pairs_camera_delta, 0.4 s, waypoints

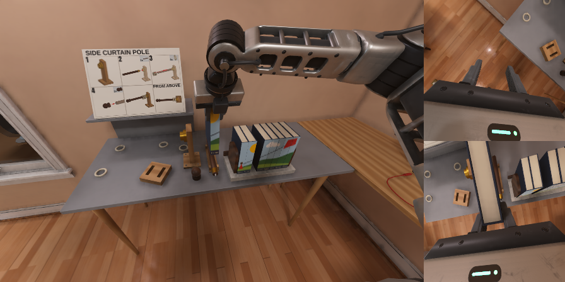R 7 -75 442, -8 39 92, 99 -10 13, 29. L -470 151 221, -30 45 84, 80 -37 48, 54. Base. Head -17 37. Camera 1358, 0 -80 -60

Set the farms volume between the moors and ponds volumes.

R: position x=+92 y=-39 z=+7 rotation rx=+0.7 ry=+0.1 rz=+0.1 grip=-10 | L: position x=+0 y=+0 z=+0
